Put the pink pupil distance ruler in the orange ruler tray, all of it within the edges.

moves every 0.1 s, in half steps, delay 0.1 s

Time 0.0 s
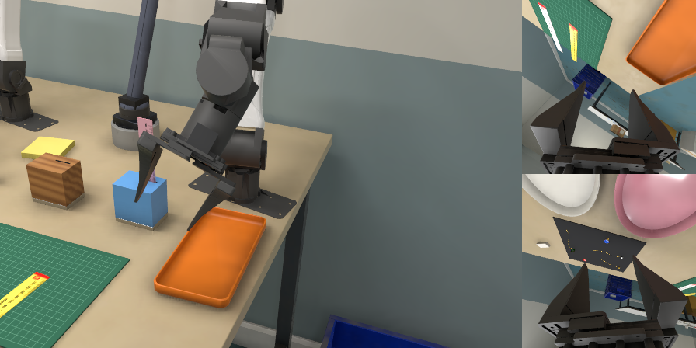C530 R333600465478588458597524499075 L470600392455578457589542484075

hold
L491482515495506486500
L475452536485512465500
L465422557478518458500
L462406569475518466500
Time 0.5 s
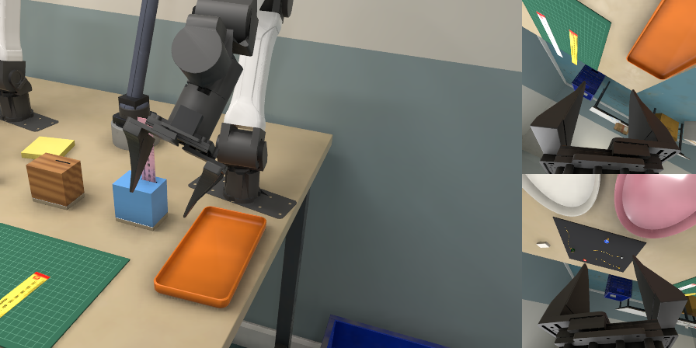C530 R333600465478588458597524499075 L466593398466582454593525475075

L473414581480514480500
L478424594485514489500
L485432606492514497500
L493442613496512502500
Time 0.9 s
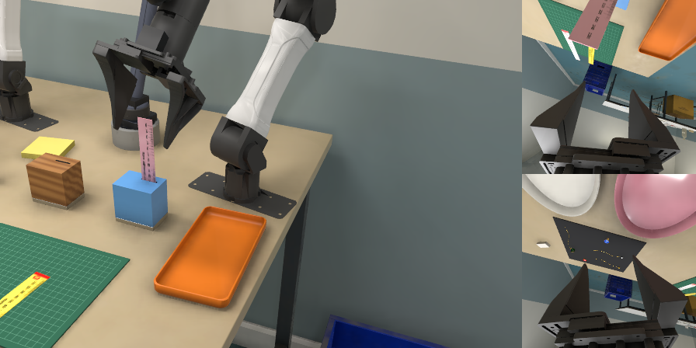C530 R333600465478588458597524499075 L461580412468580449592514463075

L505470614502506502500
L513508611508500495500
L516552577499490486500
L512584529478482478500
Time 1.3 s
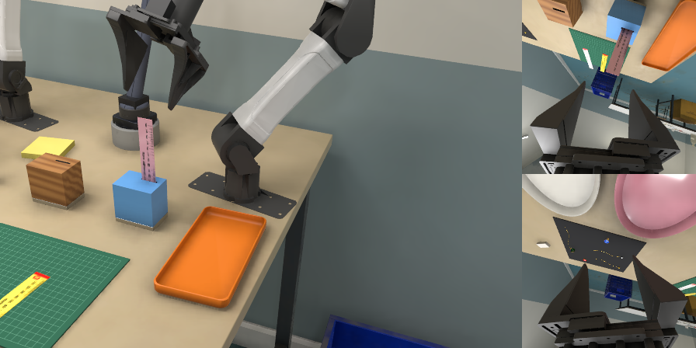C530 R333600465478588458597524499075 L460578435465581452590514459075

L510584495470482476500
L509550491
L512518499
hold
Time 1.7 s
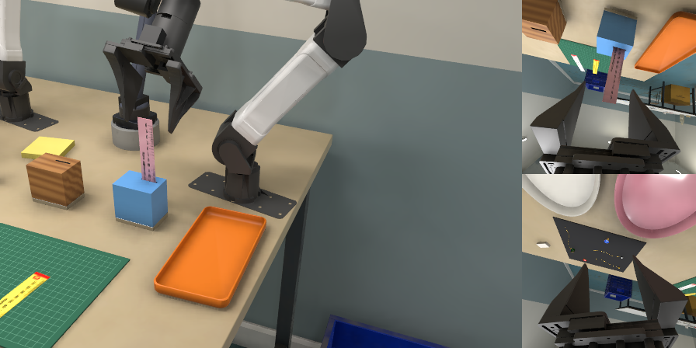C530 R333600465478588458597524499075 L460588434474576440594504465075

L514510503499498490478
L508520495
L502538482498498496480
L498550474
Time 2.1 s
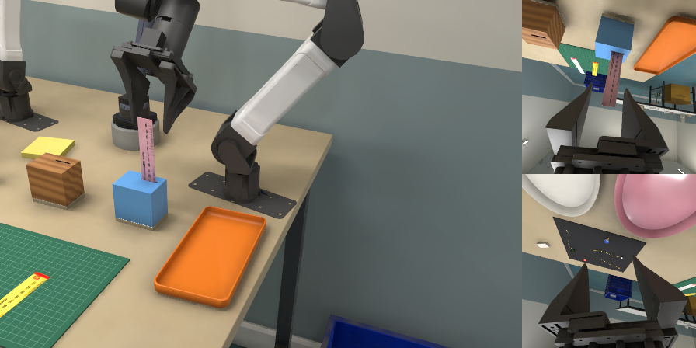C530 R333600465478588458597524499075 L461592433479576439594498465040

L494548474498498500500
L495534482
L497520490
L500508496
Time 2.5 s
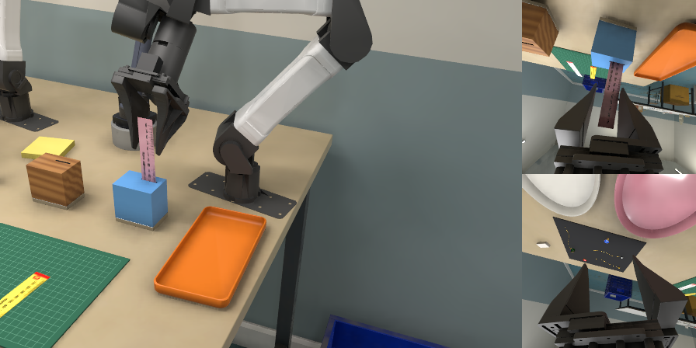C530 R333600465478588458597524499075 L461598429479576438594498466040

hold
L500502500500500500483
L500502500
hold
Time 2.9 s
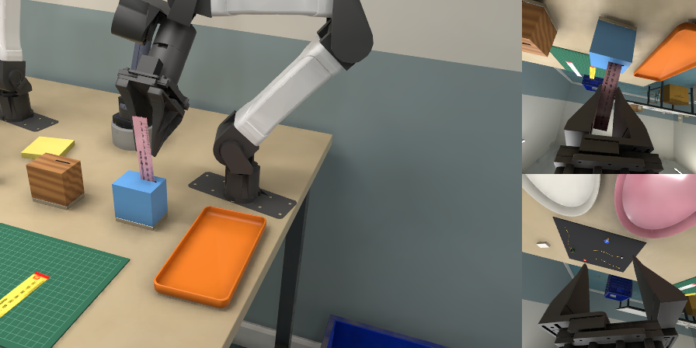C530 R333600465478588458597524499075 L461598429480576438594498467025

hold
L498476500
L498446500
L496410500
L498398502
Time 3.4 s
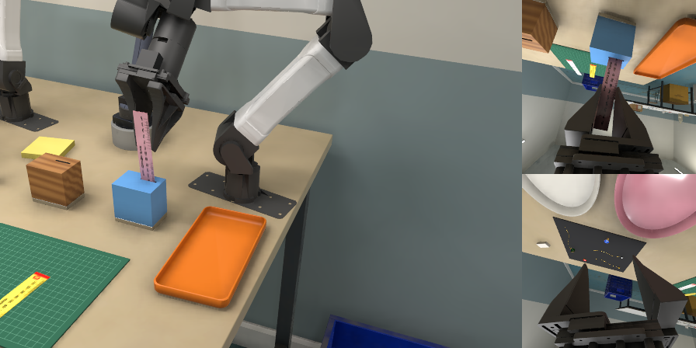C530 R333600465478588458597524499075 L461592429479576438594498466025

L506412498504498500500
L515438491508498495500
L538452471517496493500
L558458451527494488500
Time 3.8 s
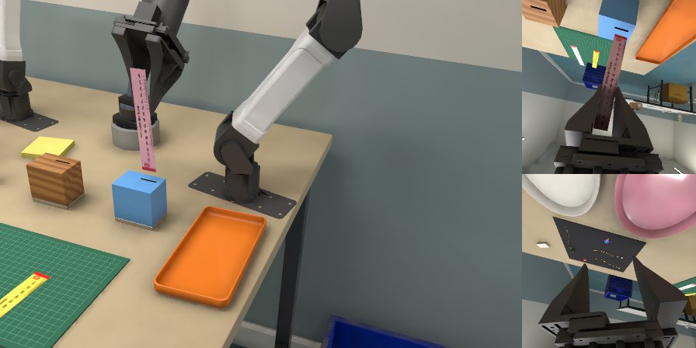C530 R333600465478588458597524499075 L462577428481578440594497467025

L571478434533492487500
L573504432537498489500
L567534434543500490500
L559552439546500492500
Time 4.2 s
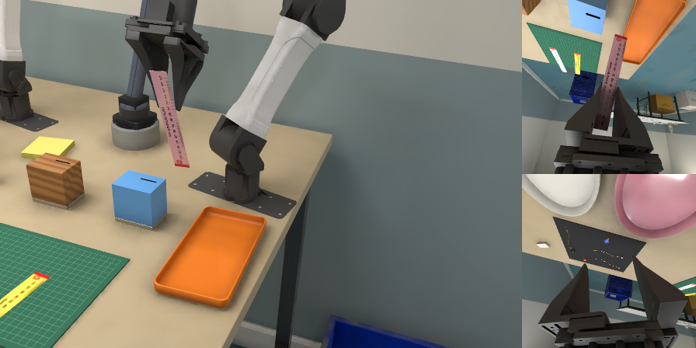C530 R333600465478588458597524499075 L476576416493591460596495471025

L552570452548500494500
L549582466550500494500
L541588487554500494500
L532584499552500494500
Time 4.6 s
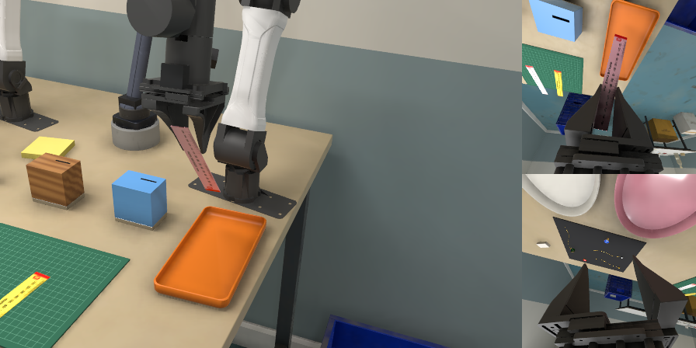C530 R333600465478588458597524499075 L486588409499600491596498472025

L522558500534500495500
L512528499
hold
hold
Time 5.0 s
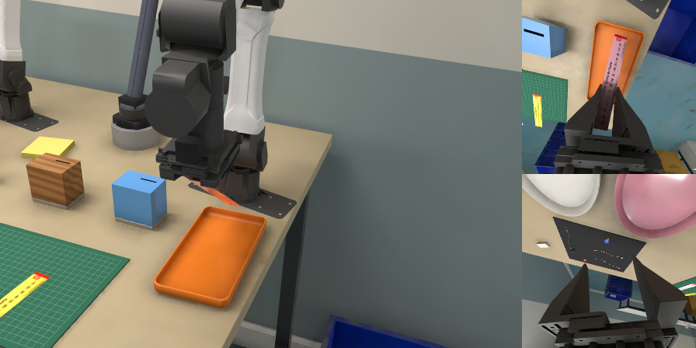C530 R333600465478588458597524499075 L489597410502599512596501473025

L510528499502502500500
L512554499506502500500
L508566495508504499500
L503564486506504500500
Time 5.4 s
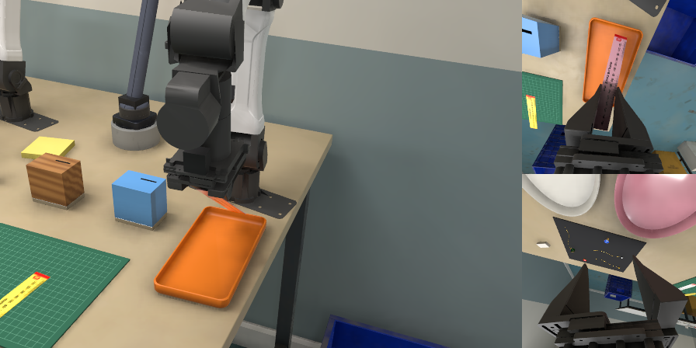C530 R333600465478588458597524499075 L490603410503599514596501473025

L498560476
L496560470
L496562470
L496562474
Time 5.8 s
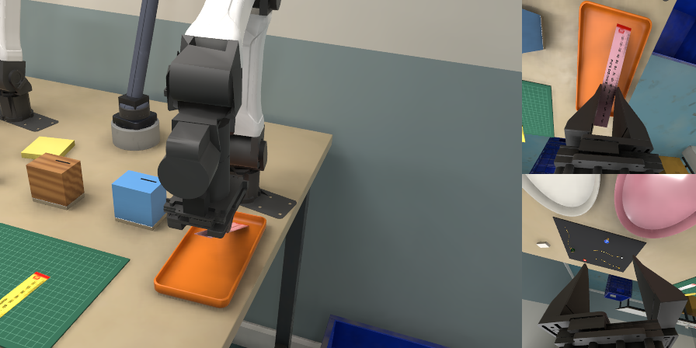C530 R333600465478588458597524499075 L489614405503599515596501472025

L496558480
L497548488
L497530492
hold
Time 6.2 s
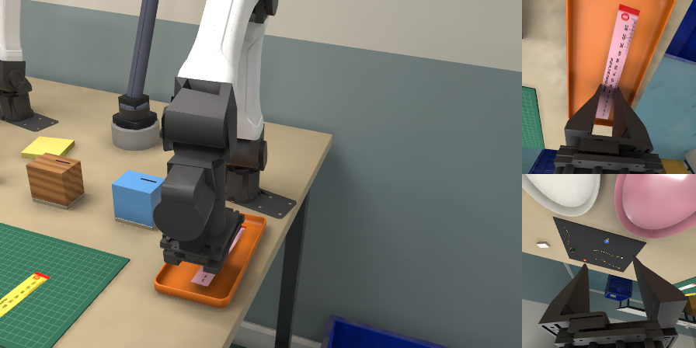C530 R333600465478588458597524499075 L488624402503599516596501472025

hold
L498506498500502500521
hold
L498506496
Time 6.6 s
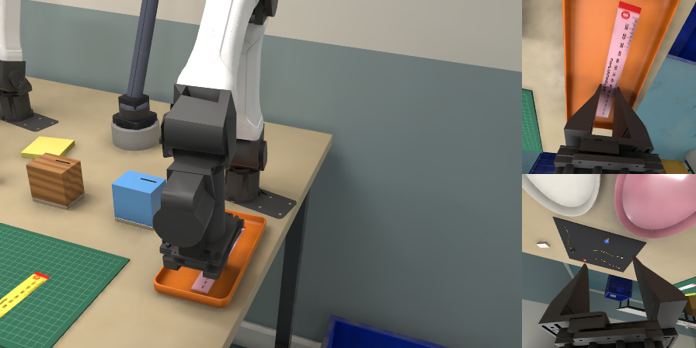C530 R333600465478588458597524499075 L488624402504599516596501472045

hold
L498506496
hold
L498502496
L498486496
L495466492496502502515
L499432486484500503500
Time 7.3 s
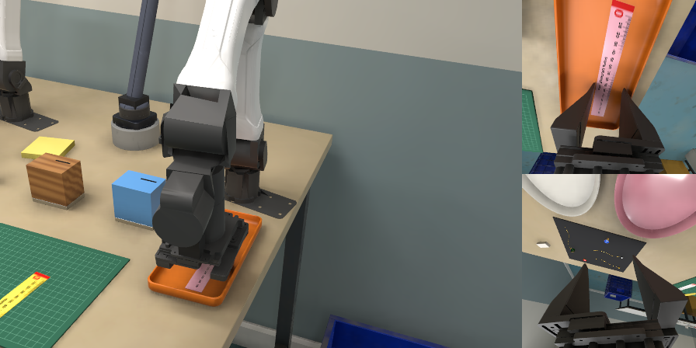C530 R333600465478588458597524499075 L488623402504599517596501472046

L499406484470502506525
L501394486463502509500
L501404490462500507500
L502438498476500504500
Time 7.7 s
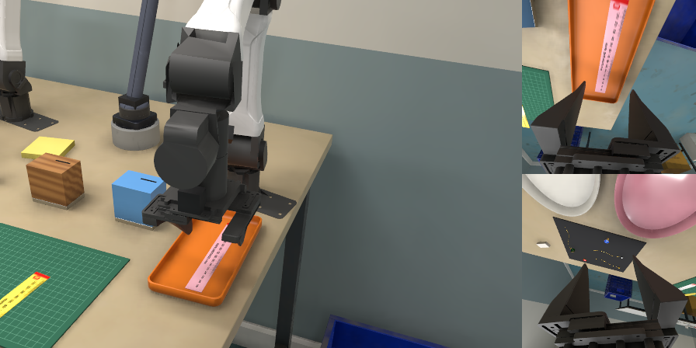C530 R333600465478588458597524499075 L488606399500600497596500472075

hold
hold
L502496502
hold
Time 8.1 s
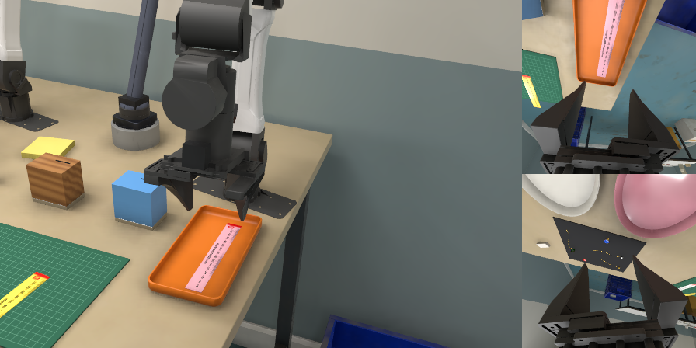C530 R333600465478588458597524499075 L488601399498599490596499471075

hold
hold
hold
hold
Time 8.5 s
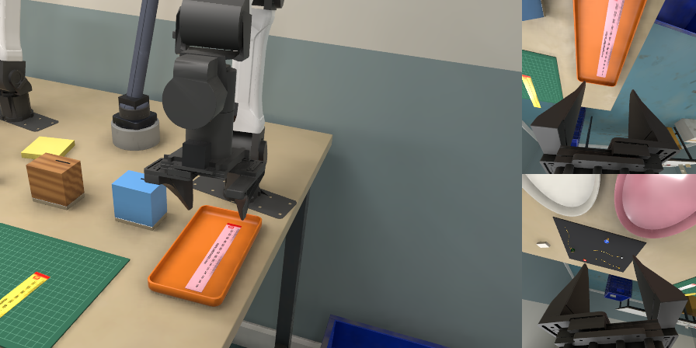C530 R333600465478588458597524499075 L488601399498599490596499472075

hold
hold
hold
hold
